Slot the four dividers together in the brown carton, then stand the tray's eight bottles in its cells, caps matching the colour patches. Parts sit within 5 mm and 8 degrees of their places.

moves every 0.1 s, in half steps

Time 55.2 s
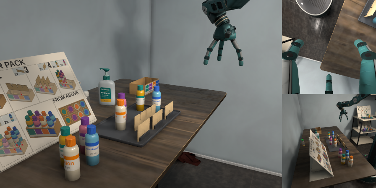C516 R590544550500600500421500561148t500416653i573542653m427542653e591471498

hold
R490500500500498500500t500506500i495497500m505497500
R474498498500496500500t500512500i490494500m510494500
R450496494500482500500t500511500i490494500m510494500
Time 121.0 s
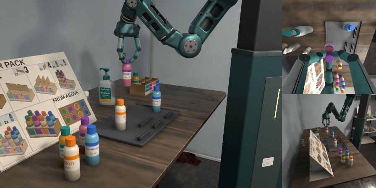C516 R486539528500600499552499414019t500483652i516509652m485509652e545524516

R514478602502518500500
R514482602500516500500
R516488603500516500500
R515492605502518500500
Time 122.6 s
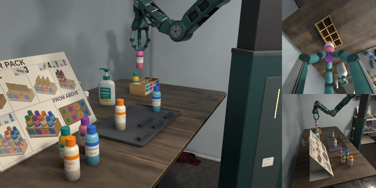C516 R498538614500600500508500400019t500483652i516509652m485509652e544512559

R503510513
hold
R500498500502500500500
R500498500
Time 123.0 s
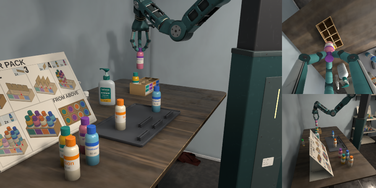C516 R499538615500600500507500400019t500483652i516509652m485509652e545512560

R498504500
R498518500
R498534500
R500554500
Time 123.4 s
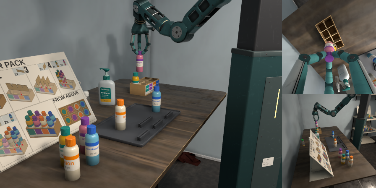C516 R498543615500600500508500400019t500483652i516509652m485509652e546513559

R500564500
R502556499
R500540500
R500532500
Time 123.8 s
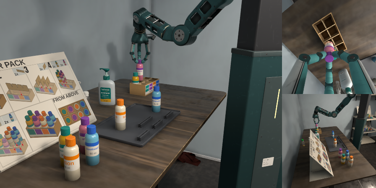C516 R498555615500600500508500400019t500483652i516509652m485509652e548517557

R500532500
R500542500
R500554500
R500550500
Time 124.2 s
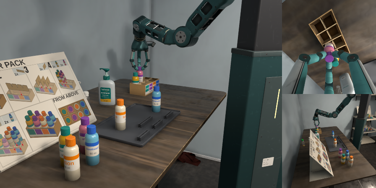C516 R498564615500600500508500400019t500483652i516509652m485509652e550518556

R500540500t500507497i491494495m509495495
R500522500500500500500t500502499i497498499m503498499
Rt500499500i501500500m499500500
R500498500t500499500i501501500m499501500
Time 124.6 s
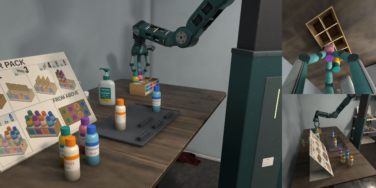C516 R498570615500600500507500400022t500481652i517510652m483510653e550519556

Rt500498500i502501500m498501500
Rt500498500i502501500
Rt500496500i503502500m496502500
Rt500496500
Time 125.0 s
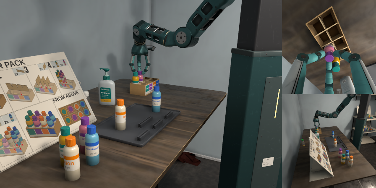C516 R498570615500600500507500400028t500478652i520511652m481511653e550519555

hold
Rt500498500
R500490500
R500476500
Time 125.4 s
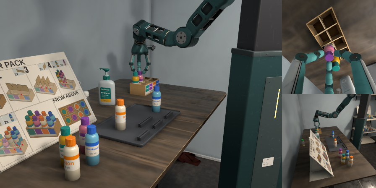C516 R498568615500600500507500400032t500475652i521512652m479512653e550519555

R499462489t500497500i503502500m497502500
R495456470
R489458446500496500500
R483466420500488500500
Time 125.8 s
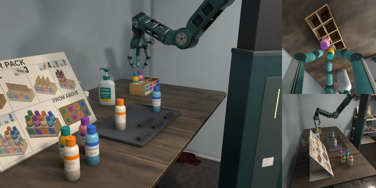C516 R496559606499600500510500400038t500473652i524514652m476514653e550520553

R481476403500480500500
R480482398501474502500
R478488398501472502500
R480492396500470502500
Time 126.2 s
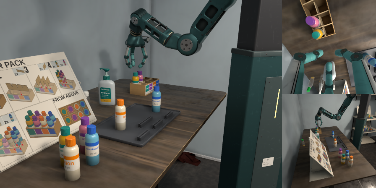C516 R491555584498600502529502404039t500472652i524514652m476514653e552525541

R480494396500470502500
R479496396500470502500
R478496398499470504500
R478498398499470504500
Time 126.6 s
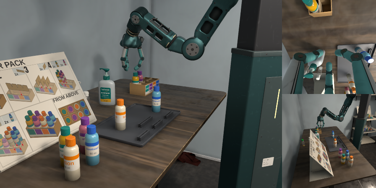C516 R487554561495600501550504413039t500472652i524514652m476514653e554528532

R478500398500470502500
R478500398500470502500
R478500398499472504500
R479500396499472504500
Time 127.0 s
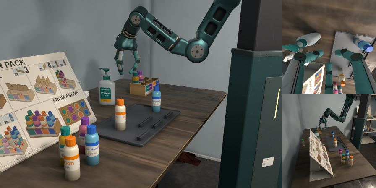C516 R481554538493600501568505427039t500472652i524514652m476514653e555530524

R480500396499470504500
R480500398499470504500
R478500398497470503500
R478500398497470503500
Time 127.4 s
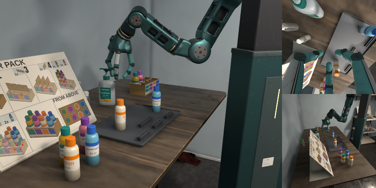C516 R477554515491600498583507444039t500472652i524514652m476514653e555529516

R480500398499470504500
R478500398499470504500
R478500398497472503500
R478500398497472503500
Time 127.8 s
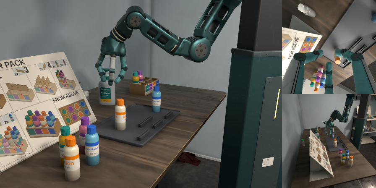C516 R472555492489599495593509464039t500472652i524514652m476514653e552527509

R478500398497470503500
R478500398497470503500
R480502398497470503500
R480504398497470503500
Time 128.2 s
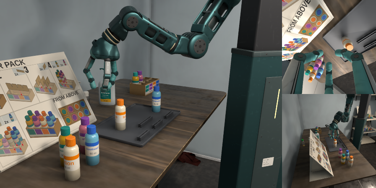C516 R467555470489599492598510486039t500472652i524514652m476514653e547522500

R478504398497470503500
R478506398497472503500
R479510400497476503500
R480514404498480501500
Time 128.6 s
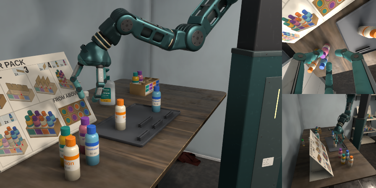C516 R462557447489599488599512506039t500472652i524514652m476514653e542515491

R484518424498488501500
R490520450498494501500
R496516474
R498506493
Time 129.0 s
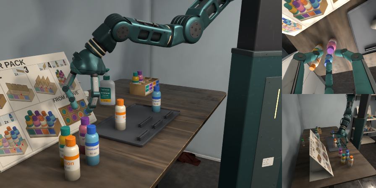C516 R460561437490599487599512510039t500472652i524514652m476514653e538508484

hold
R500500502
hold
R500506500
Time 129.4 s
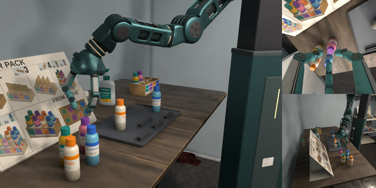C516 R460561437489599487599512510039t500472652i524514652m476514653e538508484

R500514500
R500526502
R500538500
R500540500t500505500i496498500m505497500
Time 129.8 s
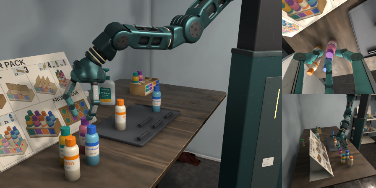C516 R460568438489599487599512510038t500473652i524514652m476514653e538507484

R500532500
R500520500t500505500i496497500m505497500
R500510500t500505500i496497500m505497500
Rt500505500i496497500m505497500
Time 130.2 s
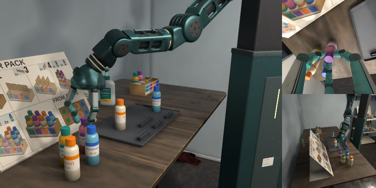C516 R460571437489599487599512510025t500479652i519511653m482510653e537506484

Rt500505500i496497500m505497500
Rt500505500i495497500m505497500
Rt500503499i496498498m504498498
Rt500506496i491495495m509495494
R502498509t500510494i486492492m514492491
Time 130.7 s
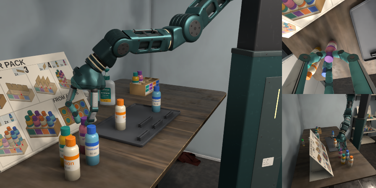C516 R460571437489599487599512510021t500482653i517510653m484509653e537507484

R505488522498502500500t500511495m514492492
R510478544498504500500t500510496
R518474570500506500500
R521474590500512500500
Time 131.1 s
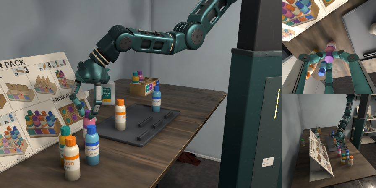C516 R462568447489598487599512507019t500483652i517510652m485509652e542515491

R521474600500518500500
R516476603500522500500
R513478606500524500500
R511480606502524499500
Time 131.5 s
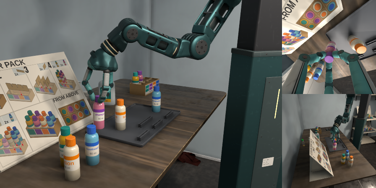C516 R466563466487598487599513494019t500483652i517510652m485509652e549524502

R509480605502524499500
R509480603500524500500
R511482604500524500500
R511482604500524500500
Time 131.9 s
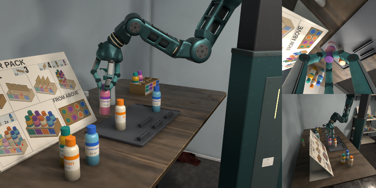C516 R468558492485598490596512474019t500483652i517510652m485509652e553528510

R513482604502522499500
R518482603502522499500
R518482601500524500500
R522482602500524500500
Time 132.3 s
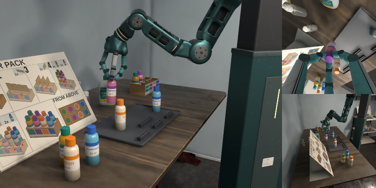C516 R472555515483598493590512457019t500483652i517510652m485509652e556530518

R524482601502524500500
R528482602502524500500
R533484601500524498500
R536482597500524498500
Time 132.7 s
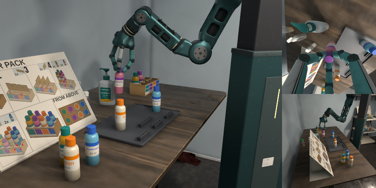C516 R478551538482598496580512442019t500483652i517510652m485509652e559531524

R540482596502524500500
R542484597502524500500
R542484597500524500500
R544484595500522498500
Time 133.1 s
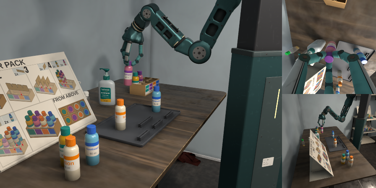C516 R487547559482598499568512428019t500483652i517510652m485509652e561532531

R544482595500522498500
R545482594500524500500
R544484595502524500500
R542484595502524499500
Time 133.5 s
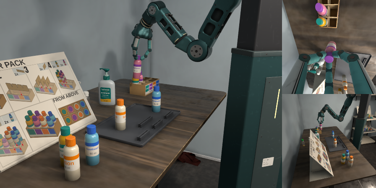C516 R497544580482598503555512417019t500483652i517510652m485509652e562531538

R540484596500524498500
R538484596500520500500
R535484593502516500500
R528486579502510500500
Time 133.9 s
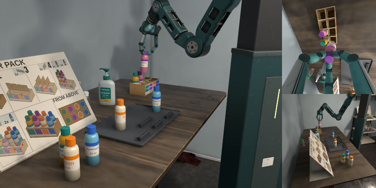C516 R506540601483598505542512410019t500483652i517510652m485509652e561528548

R519490556i486492492
R509494531
R503496511
hold
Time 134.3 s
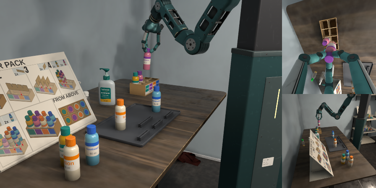C516 R509539609483598506540512409019t500482652i516509652m485509652e561526553

hold
R500500500
R498508500501502496500
R499524498502502492500
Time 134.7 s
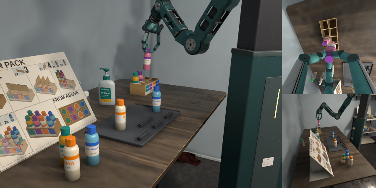C516 R509540609484598506540512409019t500482652i516509652m485509652e561526553

R497542497500502492500
R499558498
R500560500m513493494
R502552500
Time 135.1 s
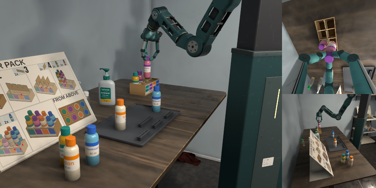C516 R508551609488599506539510409019t500482652i516509652m485509652e563528549

R500538500502500500500
R500532500
R500536500
R500550500
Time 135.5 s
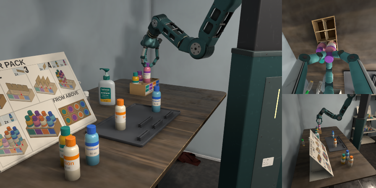C516 R508558609488599507539511409019t500482652i516509652m485509652e566530547

R500554500
R500548500
R500532498t500505498i493496497m507496497
R500514498t500499500i499500500m501500500
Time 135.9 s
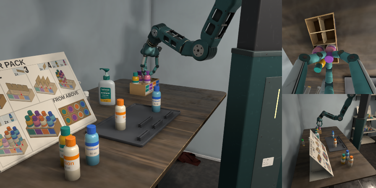C516 R508570609488599507539511409019t500482652i516509652m485509653e568531544

R500502500500500500500i501500500m499500500
Rt500499500i501501500m499501500
Rt500498499i502501499m498501499
Rt500497499i502501499m498501499
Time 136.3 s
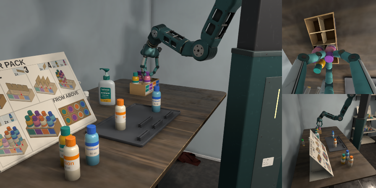C516 R508570609488599507539511409024t500480652i519511652m483510652e568531544

R500500500t500495500i504502500m495503500
Ri503502500
R500498500i502501500
R500484500
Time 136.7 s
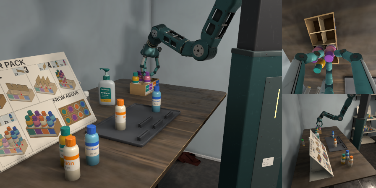C516 R508570609488599507539511409033t500475652i522513652m479512653e568531544

R500464500t500497500i502501500m498501499
R490440491
R476422480m498501500
R455422464499502496500
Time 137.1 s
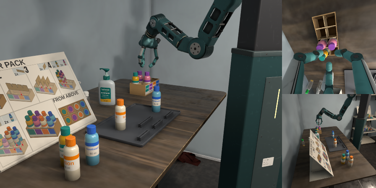C516 R505556606488599507539511409037t500473652i523513652m477513652e565530546

R438432452496502493500
R424448442496502493500
R419464437495502495500
R416474434495502495500
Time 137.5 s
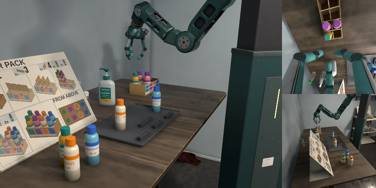C516 R490546595492600504538507408038t500473652i523514652m476514653e550523546

R416480434498502493500
R414486431498502493500
R414490431495502495500
R416494434495502495500
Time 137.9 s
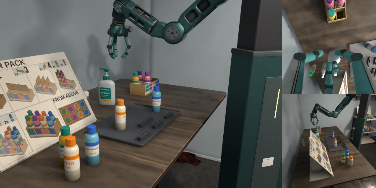C516 R471543580498600502537503407038t500473652i523514652m476514653e536513542

R422496439497502495500
R440498452499502498500
R461500468
R480500483
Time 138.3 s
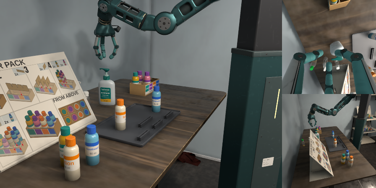C516 R457543569500600500536500407038t500473652i523514652m476514653e525504538

hold
hold
hold
B500500501
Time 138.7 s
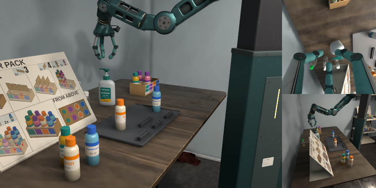C516 R457543569500600500536500407038t500473652i523514652m476514653e525503537

B496500507
B488500520
R501498496 B479499539
B472498559
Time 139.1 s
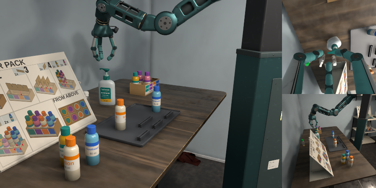C516 R456543556500600500540500409038t500473652i523514652m476514653e525503530

R501496488 B466497573
R500498492 B461496581
B459496583
B459495581
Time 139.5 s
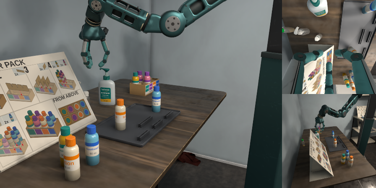C516 R454543514500600500557500418038t500473652i523514652m476514653e527503500

R501498502 B461495577
B465496568
B471496554
R499500506 B478497540
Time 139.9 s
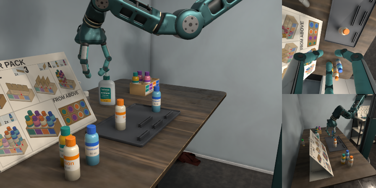C516 R461542467500600501573501432038t500473652i523514652m476514653e535503471

B487497523
R498502510 B496497509
B506497510
B515498524
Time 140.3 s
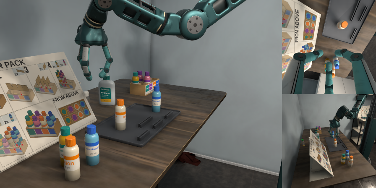C516 R462542462500600501575501434038t500473652i523514652m476514653e536503466

R498502501 B524498544
B531499559
R497502497 B536500570
B538501577
